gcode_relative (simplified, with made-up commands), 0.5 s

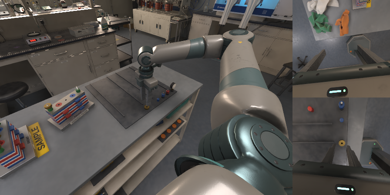R 490 -411 74, 0 0 -100, -99 16 0, 42. L 385 377 381, -1 -1 -100, 0 -100 1, 128. Base. Head -43 42. Camera 114 -58 571, 54 -51 -68, -69 -73 0

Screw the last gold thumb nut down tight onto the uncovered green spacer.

T1 G91 G1 X-1.1 Y-1.8 Z-5.1 A0.0 B0.0 C4.4 S42.1
T2 G91 G1 X0.4 Y0.1 Z-0.2
